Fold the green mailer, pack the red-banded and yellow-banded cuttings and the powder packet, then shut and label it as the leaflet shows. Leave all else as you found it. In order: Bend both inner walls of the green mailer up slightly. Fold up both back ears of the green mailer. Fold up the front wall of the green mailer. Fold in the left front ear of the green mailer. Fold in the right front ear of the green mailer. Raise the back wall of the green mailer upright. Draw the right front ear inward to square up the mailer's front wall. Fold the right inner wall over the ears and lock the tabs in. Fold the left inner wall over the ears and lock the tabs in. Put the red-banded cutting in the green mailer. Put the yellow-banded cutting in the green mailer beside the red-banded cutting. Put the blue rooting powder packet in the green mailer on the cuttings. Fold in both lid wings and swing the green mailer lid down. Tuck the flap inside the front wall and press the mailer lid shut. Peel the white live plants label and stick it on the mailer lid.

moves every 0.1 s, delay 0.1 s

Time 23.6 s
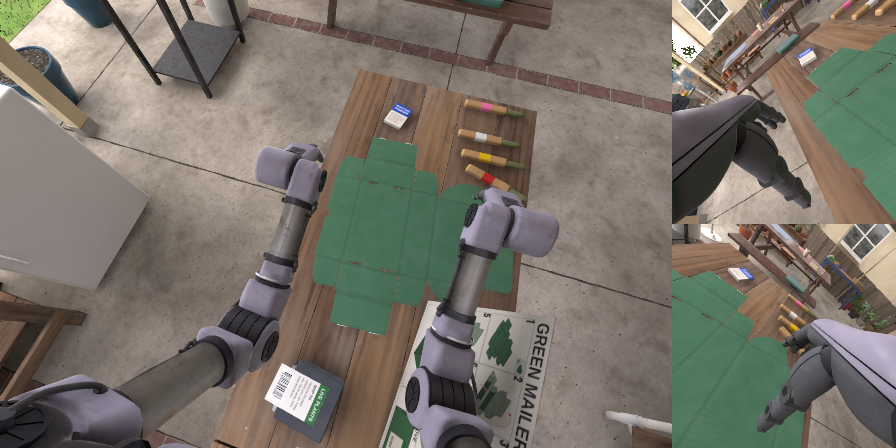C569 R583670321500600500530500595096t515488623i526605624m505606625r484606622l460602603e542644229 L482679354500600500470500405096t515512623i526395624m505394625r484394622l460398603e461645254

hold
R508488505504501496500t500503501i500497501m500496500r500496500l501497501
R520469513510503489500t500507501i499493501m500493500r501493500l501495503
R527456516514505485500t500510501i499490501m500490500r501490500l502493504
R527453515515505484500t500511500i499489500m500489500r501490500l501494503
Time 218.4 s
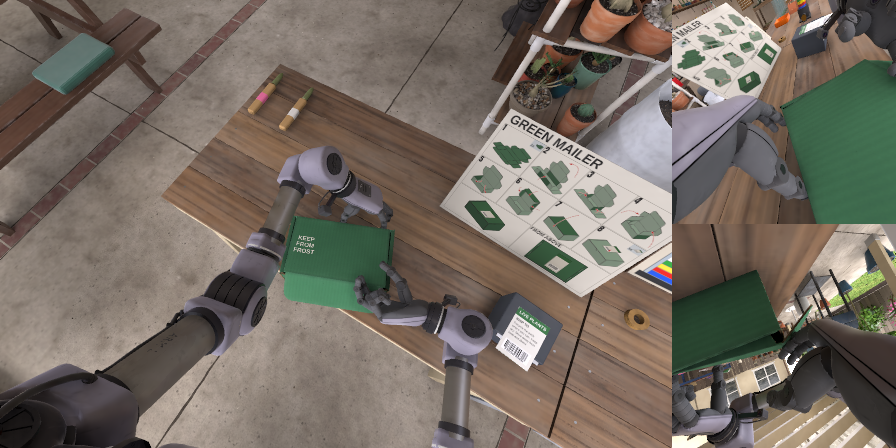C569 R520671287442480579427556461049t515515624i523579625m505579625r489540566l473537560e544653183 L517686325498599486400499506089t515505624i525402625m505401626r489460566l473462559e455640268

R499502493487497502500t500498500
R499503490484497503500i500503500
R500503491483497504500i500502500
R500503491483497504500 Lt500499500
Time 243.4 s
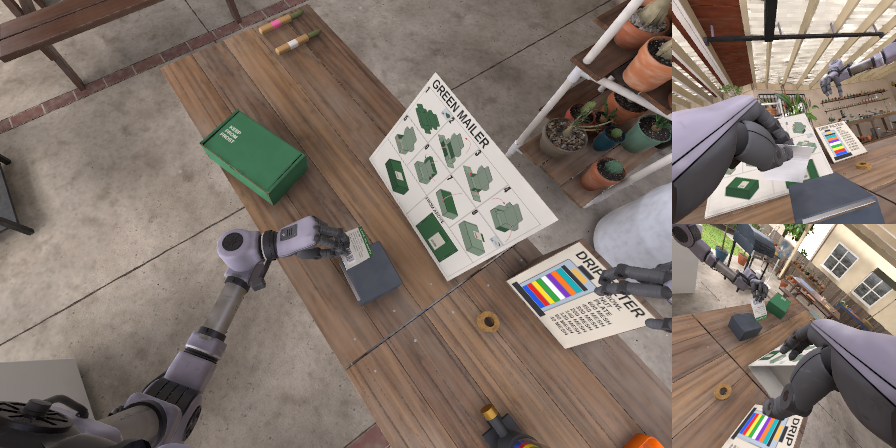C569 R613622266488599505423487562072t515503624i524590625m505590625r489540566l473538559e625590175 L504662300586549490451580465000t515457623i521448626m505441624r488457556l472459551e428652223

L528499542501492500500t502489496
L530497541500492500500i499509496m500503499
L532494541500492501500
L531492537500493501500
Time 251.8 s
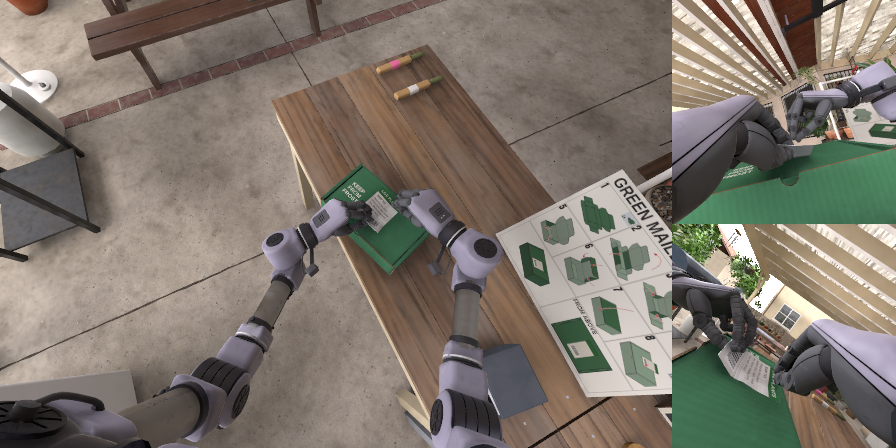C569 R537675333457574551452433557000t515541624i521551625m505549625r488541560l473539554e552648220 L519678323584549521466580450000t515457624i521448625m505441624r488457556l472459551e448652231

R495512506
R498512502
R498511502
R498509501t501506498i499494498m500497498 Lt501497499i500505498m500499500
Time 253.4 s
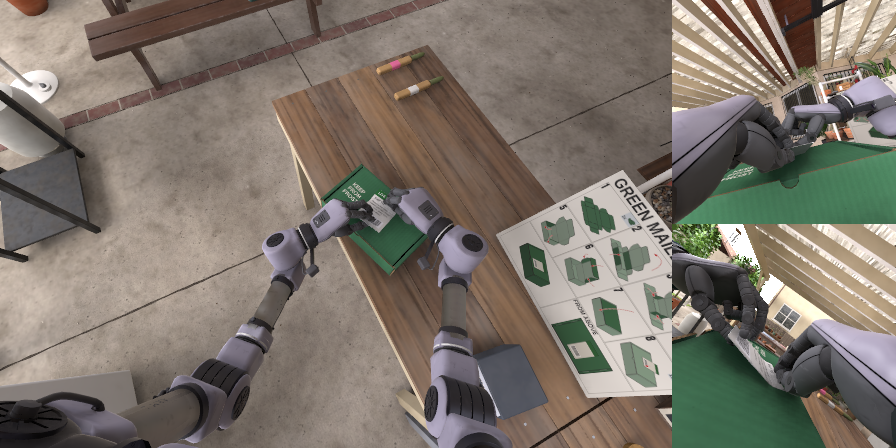C569 R534681336457574552453433557000t515546621i521553626m505549625r488543556l472540551e550646225 L519678323584549521465580451006t515462624i521444625m505438624r488458556l472460551e448652231

Rr500499503l500499503 L499499499t501519499i501487500m500488501r500501505l500502506
Rt500501501i499494498m500498499r500499503 L498499498t502517498i501490500r500501506l500501505
Rt500503499i499493497m500497498 L492499493t502514499r500501505l500501504
Rt500503499i499492497r500500501 L486500486m500499500r500501504l500500503
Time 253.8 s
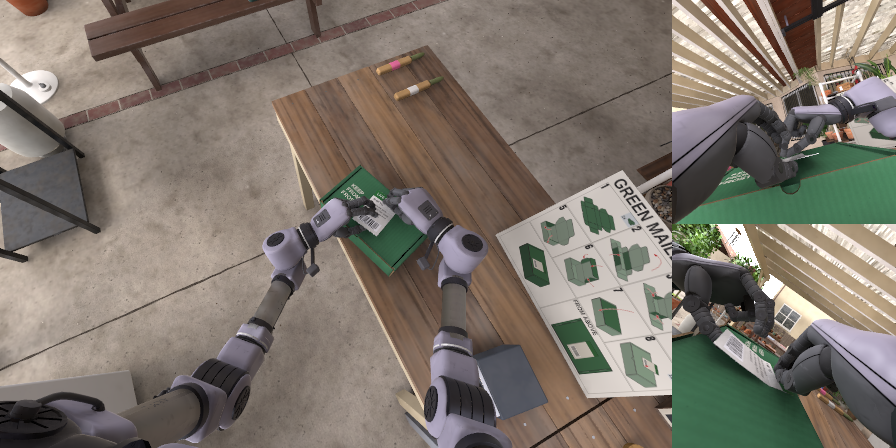C569 R534681336457574552453433557000t516546622i521554627m505549625r488542559l473539553e550646225 L519677323585549521466580451036t514479623i523430625m505425625r489459563l473462557e448652231

Rt500505498i499490496m500495497r500500499l500500499 L478500478t502507500m500502500
R500503498t500505498 L472497472t502506501m500503500
R498497497t500503500i499491497m500496498 L472490472m500503500
R496490495t500504499i499490497 L478485478t500501501m500503500
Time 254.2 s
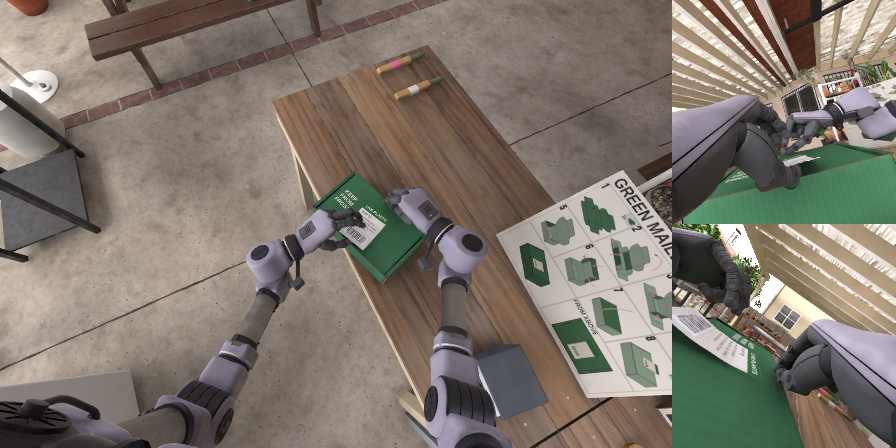C569 R534681336457574551453433557000t516546622i521554626m505549624r488542558l473539553e550646225 L509675313584550521465580450041t516484623i523429625m505427625r489460566l473462559e442653222

R488488489t501507498m500496498r500501499l500501499 L488489488t500498501
R481493484t501509497i499490496m500496498 Lt499496501m500501500
R484507485m500495497r500501498 Lt499495501
R492516492t501509496l500500499 Lt499495501
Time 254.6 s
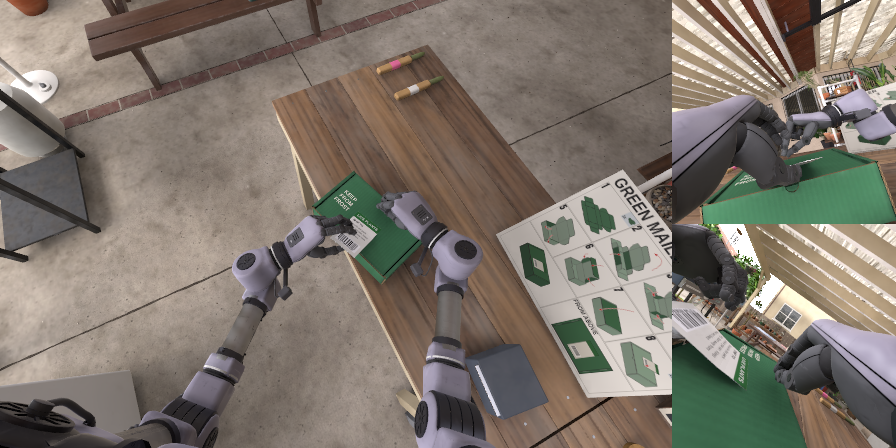C569 R528678331458575551452433557000t515545623i521553626m505548624r488543557l472540552e546648219 L505671309584550521465580450039t516483624i523429625m505429625r489460566l473462559e436652215

R498513497t501506498i499492497m500497498r500501498l500501498 Lt499495501
R499504500t500497500i500496498m500501500l500501499 Lt499496500
R498496498t500499500i499492498m500498500r500499502l500499501 Lt500496500
R496489495t500501500i499493498m500498499r500498503l500498503
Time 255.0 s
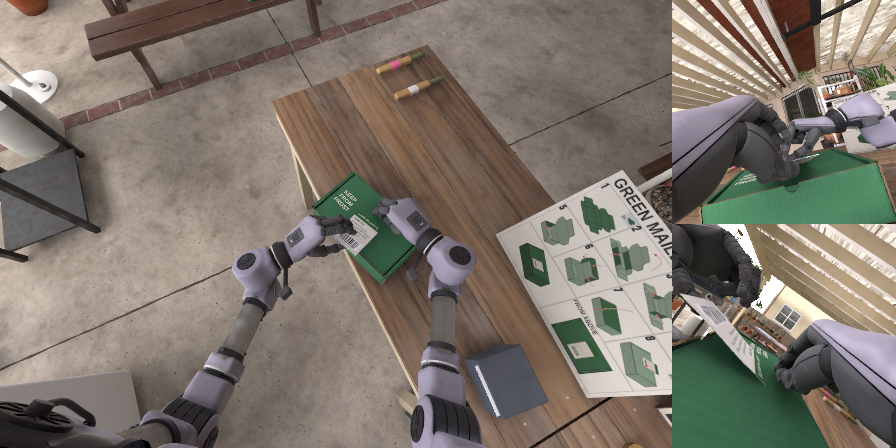C569 R527681329457574552452433557000t516546622i521554626m505549625r488544555l472541550e544649218 L505672309584549521466580450034t515478625i523429625m505429625r489460566l473462559e436652215

R488489488t500504499i499492497m500497498
R481494483t500506498
R484507486t501508497i499493497m500497498 Lt500500499
R492516493t501510497r500501499l500501499 Lt500501499
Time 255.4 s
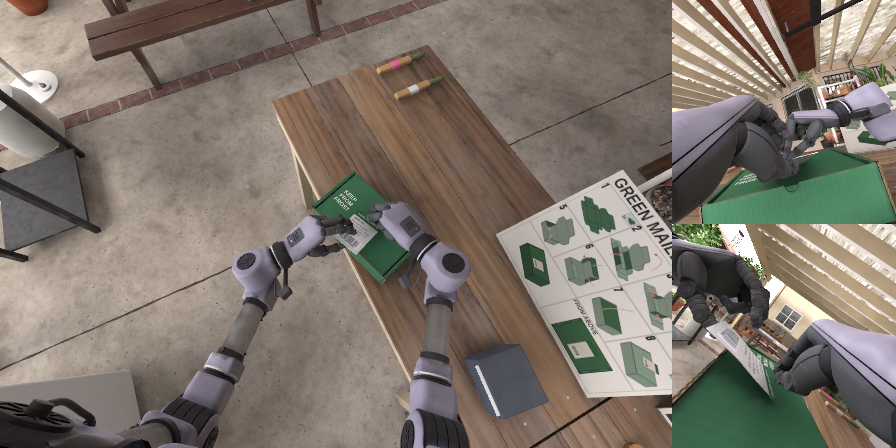C569 R521678324458575551452433557000t515543623i521551626m505548624r488542558l473539553e540650212 L505672309584549521465580450032t515476625i523429625m505429625r489460566l473462559e436652215

R498512498t501511496i499493497m500497498
Rt501506498i500494498m500498499r500501498l500501498 Lt500501500
Rt500498500i500498499m500501501
Rr500500501l500500501 Lt501501500
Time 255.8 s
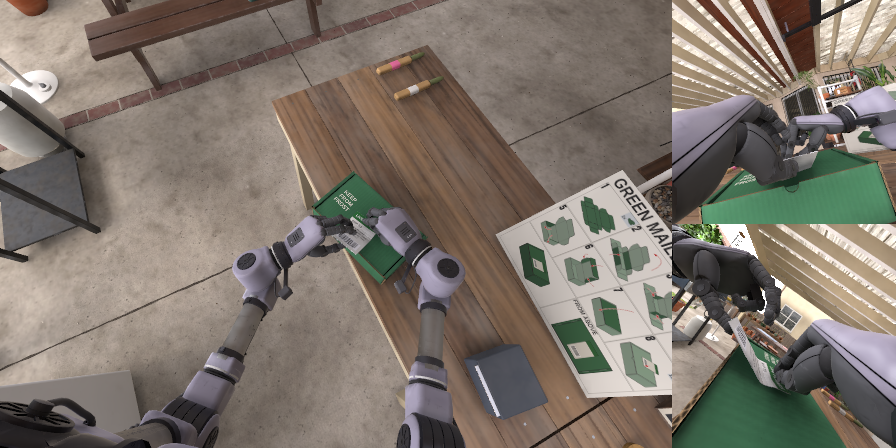C569 R520681323457574552453433557000t515545622i521552626m505548624r488543557l472540552e538651210 L505672309584549521466580451033t514477624i523429625m505429625r489460566l473462559e436652215

Rt500497500i500498499r500499502l500499502
Rt500502498i500496498m500498498r500499503
Rt500507496i499493497m500496497r500500501
Ri499494497r500501499l500501499
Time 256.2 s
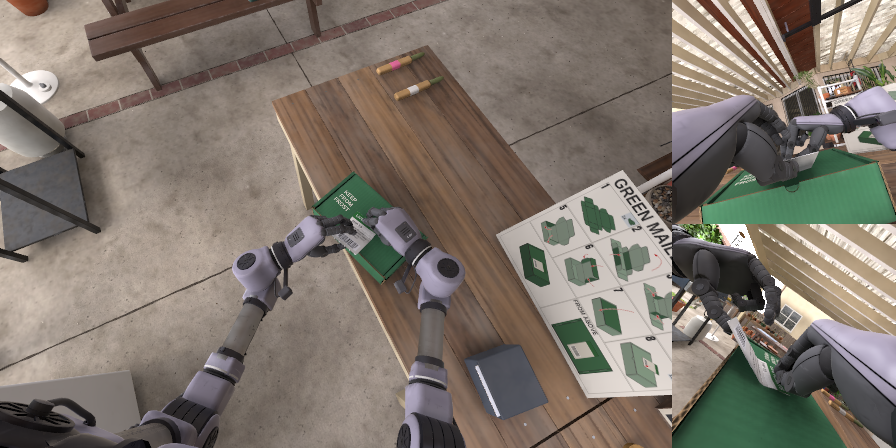C569 R520681323457574552453433557000t515545621i521552626m505549624r488542559l473539553e538651211 L505672309584549521466580451034t515478624i523429625m505429625r489460566l473462559e436652215

Rt500503498i500496498m500498499r500501497l500501498
Rt499496501i500501500m500502501 L499500498
Rt499495501r500499500l500499500 Lt501499500
Rm500502501r500499502l500499502
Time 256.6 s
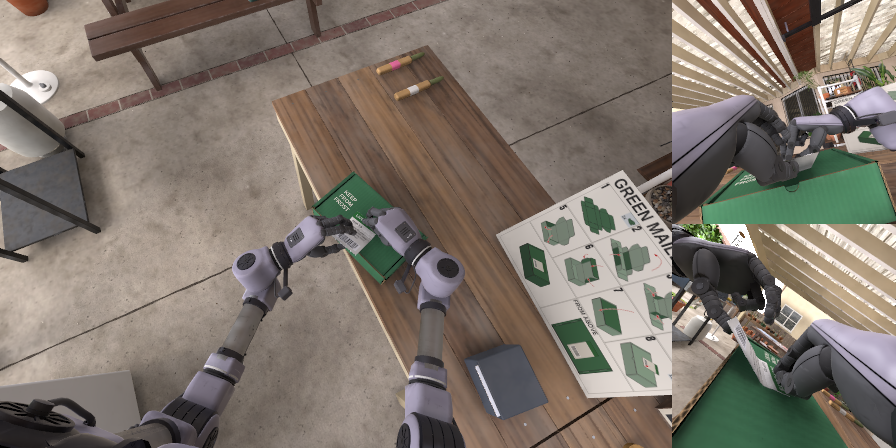C569 R520681323457574552453433557000t515544621i521552626m505549624r488543556l472540552e538651211 L505672309584549521466580451034t515478624i523429625m505429625r489460566l473462559e436652215

Rt499500499i500498499m500499500r500499503 Lt500499500
Rt500505497i500496498m500496498r500500501l500500501
R502498499r500501499l500501499
R504487499500501500500t499497500i500501500m500501500r500501497l500501498
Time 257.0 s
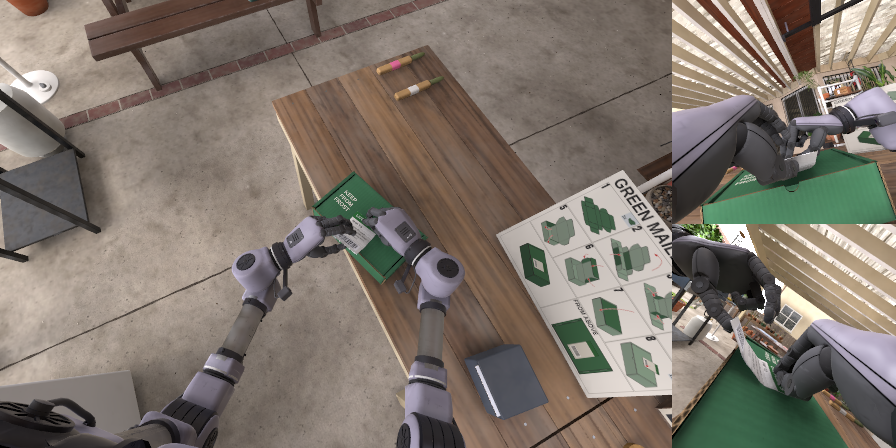C569 R520681323457574551453433557000t514544620i521551626m505549624r488542559l473539553e538651211 L505672309584549521466580451033t515477624i523429625m505429625r489460566l473462559e436652215

R515480502t499496501i500504501m500503502r500500498 L503500503
R530480506500501500500r500499501l500500501 L507500508
R531486506r500499503l500499502 L509500508
R517493503t500502499i500502500m500499499r500499503 L506500504
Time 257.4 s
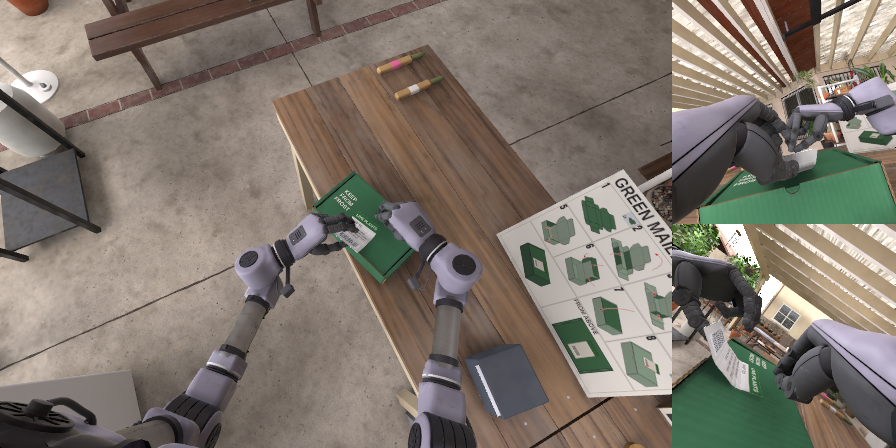C569 R529674324458574552453433558000t513539621i521550625m505551626r488542557l472540552e543651211 L507672311584549521466580451033t515477624i523429625m505429625r489460566l473462559e437653216

Rt501508498i500499499m500496498r500500501
Rt502511497i500497499m500494497r500501499l500500499
Rt500489502i500506502m500502501r500499507l500499506
Rt500491502m500502501
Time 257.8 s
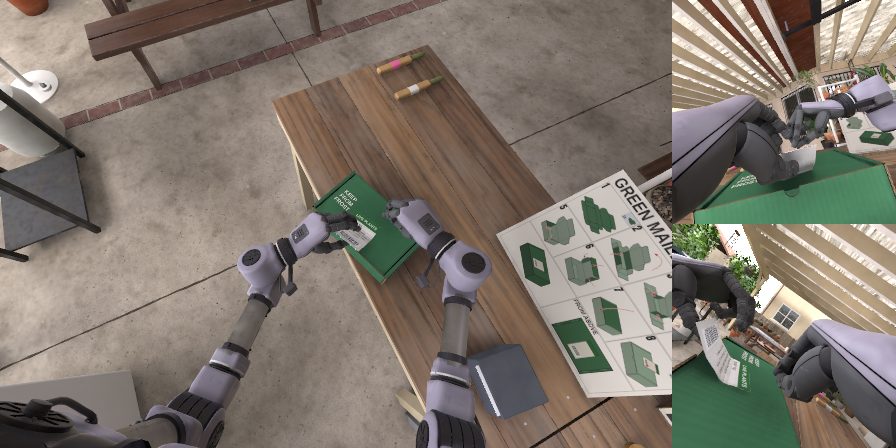C569 R531673325458574552453433558000t513541621i521549625m505549625r488542559l473539553e546651212 L507672311584549521466580450033t515477624i523429625m505429625r489460566l473462559e438653217

R499501498t500494502 L499500500499499500500
R497504486t500498501i500501500 L499500500493498501500
R494507473t501500501 L499500499487496501500
R492509467t501501501 L498500498485495501500
